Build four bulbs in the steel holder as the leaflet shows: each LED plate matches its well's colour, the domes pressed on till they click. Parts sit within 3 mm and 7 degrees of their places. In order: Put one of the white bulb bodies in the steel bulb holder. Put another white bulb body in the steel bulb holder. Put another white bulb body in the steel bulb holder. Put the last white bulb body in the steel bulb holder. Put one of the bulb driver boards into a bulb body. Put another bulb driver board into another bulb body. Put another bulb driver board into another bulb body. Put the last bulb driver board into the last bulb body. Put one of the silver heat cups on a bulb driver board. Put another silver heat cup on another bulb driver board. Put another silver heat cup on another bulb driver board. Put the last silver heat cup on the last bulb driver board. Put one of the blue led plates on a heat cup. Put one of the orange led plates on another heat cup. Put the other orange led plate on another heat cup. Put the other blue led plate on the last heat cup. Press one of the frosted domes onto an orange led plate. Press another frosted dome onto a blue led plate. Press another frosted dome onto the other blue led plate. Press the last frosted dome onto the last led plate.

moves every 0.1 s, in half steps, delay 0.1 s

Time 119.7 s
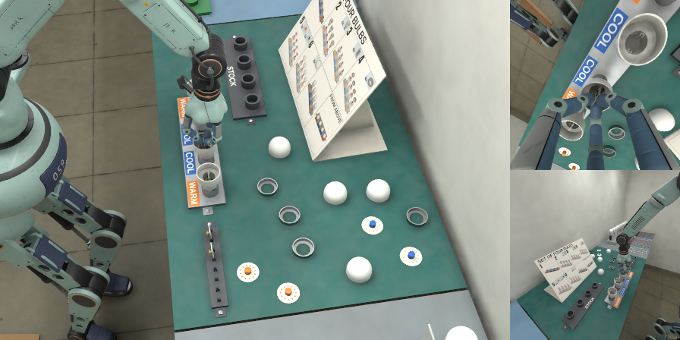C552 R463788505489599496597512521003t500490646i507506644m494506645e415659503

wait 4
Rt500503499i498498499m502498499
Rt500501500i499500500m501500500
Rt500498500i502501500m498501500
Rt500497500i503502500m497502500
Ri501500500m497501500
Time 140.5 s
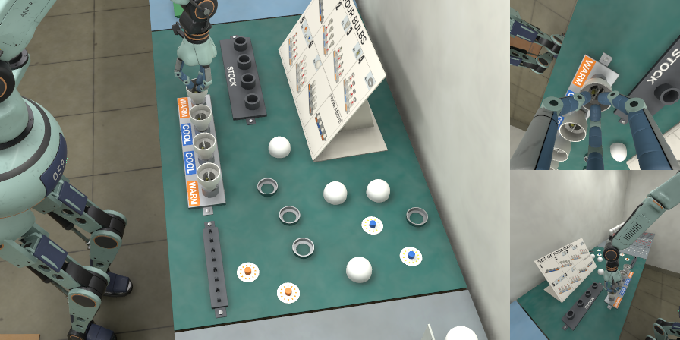C552 R456788553491600497599509514012t500485647i512507646m488508646e412661525

R500462500
R500480500i501500500
hold
hold
hold
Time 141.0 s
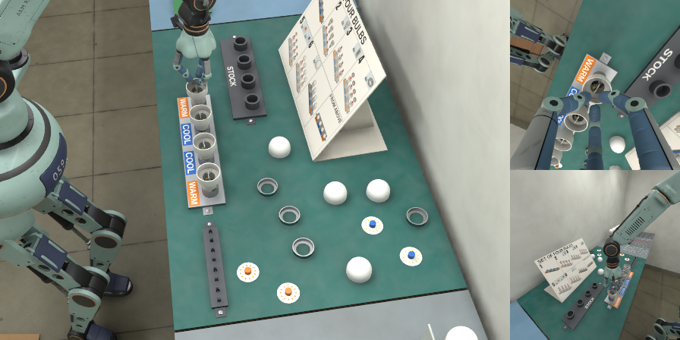C552 R456782553491600497599509514014t500485647i513508646m487507647e409658524

R513498479t500488500i510506500m490506500
R528496456501500497500t500478500i519511500m481511500
R542500434
R553506416501498497500m488507500
R557510411501498497500
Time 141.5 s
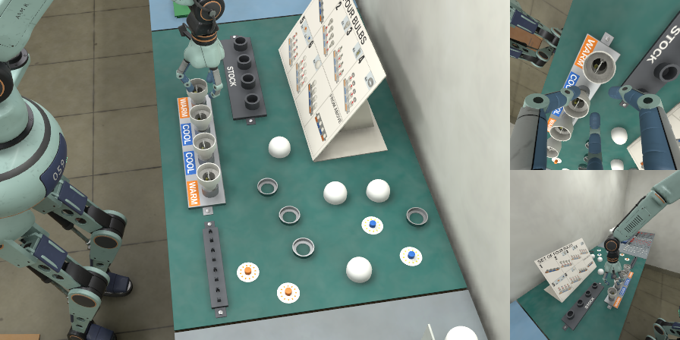C552 R465782539493600497599508515055t500464647i531518647m470517647e412659518

R558510408501500497500
R557512411501500497500
R557514411500500496500
R557516411
R558516408501500497500
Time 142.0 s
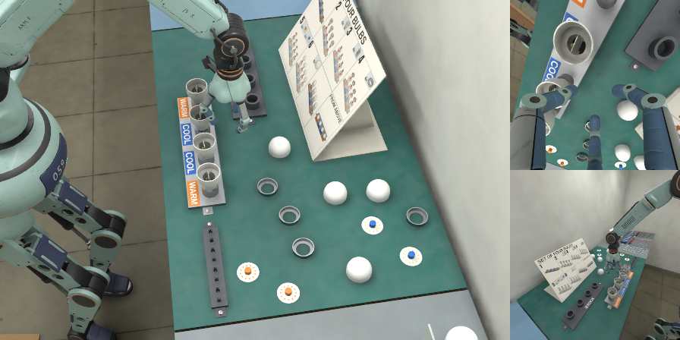C552 R480785517495600499599505515058t500463647i532519647m468518647e419663509

R558518408501500497500
R557520411500500496500
R557520411
R557520411500500496500
R557524411
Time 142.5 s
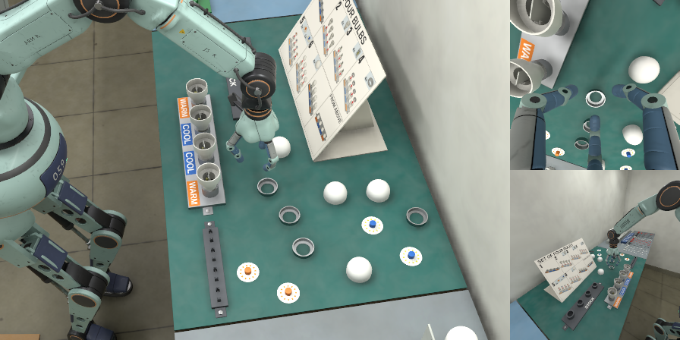C552 R496790491497600500599503515058t500463647i532519647m468518647e428674497

R557526411
R556530414500500496500
R554534418
R540534437
R524532463
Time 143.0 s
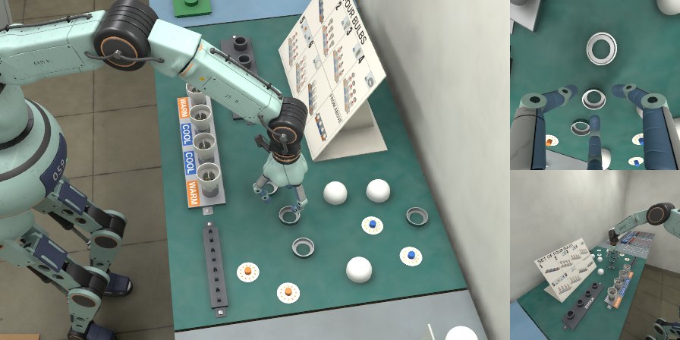C552 R511798468499600500599501516058t500463647i532519647m468518647e436692485

R511520484
hold
R500500500
hold
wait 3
R498510501
